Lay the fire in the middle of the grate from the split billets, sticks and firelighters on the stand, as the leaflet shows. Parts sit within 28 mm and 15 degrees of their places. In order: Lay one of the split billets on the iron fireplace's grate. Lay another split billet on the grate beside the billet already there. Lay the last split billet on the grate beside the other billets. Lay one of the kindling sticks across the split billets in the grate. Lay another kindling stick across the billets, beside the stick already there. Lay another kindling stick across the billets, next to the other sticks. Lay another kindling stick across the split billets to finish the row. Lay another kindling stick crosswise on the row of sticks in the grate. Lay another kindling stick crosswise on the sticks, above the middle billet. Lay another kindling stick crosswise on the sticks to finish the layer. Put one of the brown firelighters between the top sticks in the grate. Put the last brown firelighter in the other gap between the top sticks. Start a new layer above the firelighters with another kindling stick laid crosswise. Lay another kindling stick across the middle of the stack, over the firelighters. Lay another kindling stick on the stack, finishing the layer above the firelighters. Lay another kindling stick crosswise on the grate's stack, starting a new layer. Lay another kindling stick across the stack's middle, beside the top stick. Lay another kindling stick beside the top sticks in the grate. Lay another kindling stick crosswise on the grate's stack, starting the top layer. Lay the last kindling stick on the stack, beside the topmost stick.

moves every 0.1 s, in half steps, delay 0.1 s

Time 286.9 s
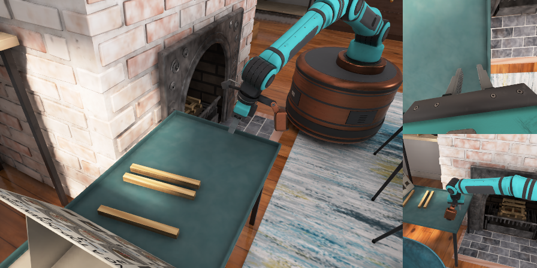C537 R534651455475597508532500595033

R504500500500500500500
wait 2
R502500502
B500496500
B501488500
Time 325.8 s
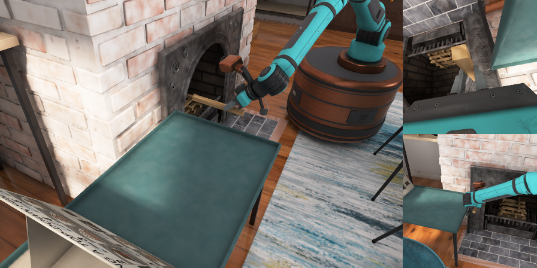C537 R531654495440571538449502414019

R487580610498510500500
R486582612496508500500
R484582614496508500500
R482582614496508500500
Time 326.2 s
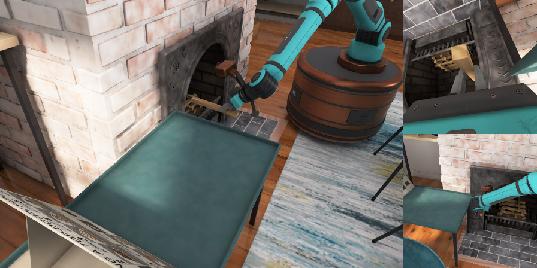C537 R528667512442572539444501417019

R480580614496508500500
R478578614496506500500
R472574617496506500500
R466568617
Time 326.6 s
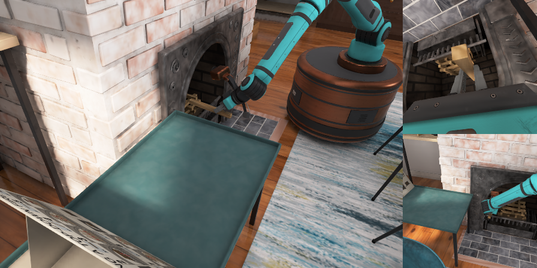C537 R524681531444573540441499419019

R456558616498502500500
R444548615
R432536612500498500500
R419526609502494500500
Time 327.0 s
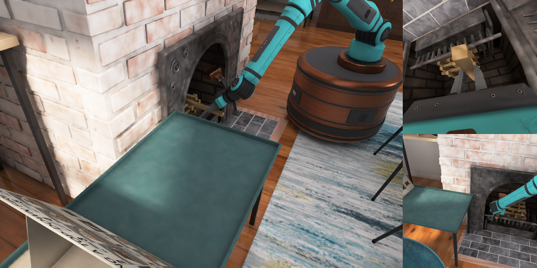C537 R516690551445574539440498420019

R411514604502492500500
R404508601502490502500
R402506599502490504500
R400506597504488504500
